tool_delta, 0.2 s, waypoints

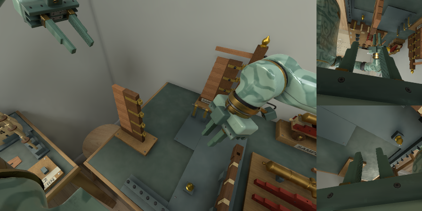R 151 349 211, -31 95 -6, 20 0 -98, 26. L -192 128 339, 59 72 -38, 54 0 84, 40. Base. Camera 486, 0 71 70, 100 0 0

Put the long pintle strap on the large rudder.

R514443495509501525500 L500500500500500500500 B500500500
